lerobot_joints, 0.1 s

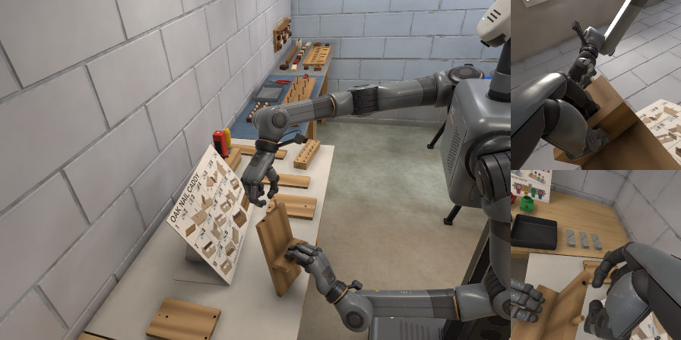R joints 85 8 -56 40 -87 63 165, 582 230 298, -21 10 -97, 48 88 -1, 7, tips 17 30 107, 25 63 109, 6 44 74, -13 40 67. L joints -20 13 -3 92 -18 52 27, 501 258 143, 92 -35 -17, -12 16 -98, 9, tips 18 -32 123, 25 -58 125, 6 -57 124, -13 -55 121. Torso joints 759. Base. Camera 339 898 892, 31 -77 -57, -95 -31 -8
{"right_j1.pos": 84.7, "right_j2.pos": 7.5, "right_j3.pos": -55.8, "right_j4.pos": 40.3, "right_j5.pos": -87.2, "right_j6.pos": 63.5, "right_j7.pos": 164.9, "right_grip.pos": 7, "right_thumb_x.pos": 16.8, "right_thumb_y.pos": 29.9, "right_thumb_z.pos": 107.0, "right_index_x.pos": 25.4, "right_index_y.pos": 62.7, "right_index_z.pos": 108.7, "right_middle_x.pos": 5.6, "right_middle_y.pos": 43.5, "right_middle_z.pos": 74.4, "right_ring_x.pos": -13.1, "right_ring_y.pos": 40.4, "right_ring_z.pos": 66.8, "left_j1.pos": -19.8, "left_j2.pos": 13.0, "left_j3.pos": -3.2, "left_j4.pos": 91.9, "left_j5.pos": -18.0, "left_j6.pos": 51.7, "left_j7.pos": 26.7, "left_grip.pos": 9, "left_thumb_x.pos": 17.6, "left_thumb_y.pos": -32.3, "left_thumb_z.pos": 123.3, "left_index_x.pos": 24.5, "left_index_y.pos": -58.4, "left_index_z.pos": 124.7, "left_middle_x.pos": 5.6, "left_middle_y.pos": -57.1, "left_middle_z.pos": 124.1, "left_ring_x.pos": -13.3, "left_ring_y.pos": -55.5, "left_ring_z.pos": 121.1, "t1.pos": 759.5, "forward.pos": 0.0, "left.pos": 0.0, "turn_left.pos": 0.0}

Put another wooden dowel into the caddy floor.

{"right_j1.pos": 85.8, "right_j2.pos": 4.7, "right_j3.pos": -56.2, "right_j4.pos": 35.5, "right_j5.pos": -86.9, "right_j6.pos": 64.1, "right_j7.pos": 162.9, "right_grip.pos": 7, "right_thumb_x.pos": 16.8, "right_thumb_y.pos": 29.2, "right_thumb_z.pos": 107.1, "right_index_x.pos": 25.7, "right_index_y.pos": 62.8, "right_index_z.pos": 108.6, "right_middle_x.pos": 5.6, "right_middle_y.pos": 43.8, "right_middle_z.pos": 74.0, "right_ring_x.pos": -13.2, "right_ring_y.pos": 40.6, "right_ring_z.pos": 66.2, "left_j1.pos": -19.8, "left_j2.pos": 13.0, "left_j3.pos": -3.2, "left_j4.pos": 91.8, "left_j5.pos": -18.0, "left_j6.pos": 51.6, "left_j7.pos": 26.7, "left_grip.pos": 0, "left_thumb_x.pos": 25.9, "left_thumb_y.pos": -79.4, "left_thumb_z.pos": 95.2, "left_index_x.pos": 21.5, "left_index_y.pos": -28.1, "left_index_z.pos": 108.3, "left_middle_x.pos": 5.6, "left_middle_y.pos": -42.2, "left_middle_z.pos": 116.1, "left_ring_x.pos": -13.3, "left_ring_y.pos": -48.7, "left_ring_z.pos": 118.4, "t1.pos": 759.3, "forward.pos": -0.1, "left.pos": 0.0, "turn_left.pos": 0.0}
